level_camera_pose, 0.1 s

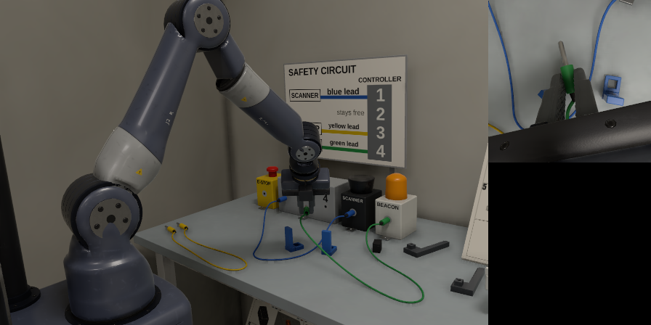R 133 351 1061, 6 85 53, 99 0 -13, 13. Base. Camera 462, -1 21 98, 100 7 0
R533588515506585553599500487013 B500500500

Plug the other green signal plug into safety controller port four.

R535588524515585551596500471000
